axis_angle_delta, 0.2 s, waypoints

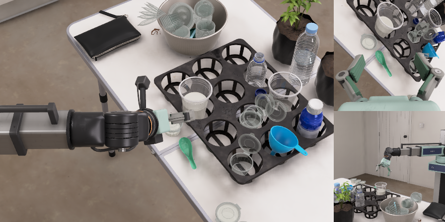R 734 -273 156, 72 28 -63, 64 -63 45, 96. Camera 303 -958 1173, 33 54 -77, 85 -53 -1

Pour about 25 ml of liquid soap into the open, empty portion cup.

position: 2.6 1.8 -1.6; rotation: 0.80 0.03 -0.59 16.8
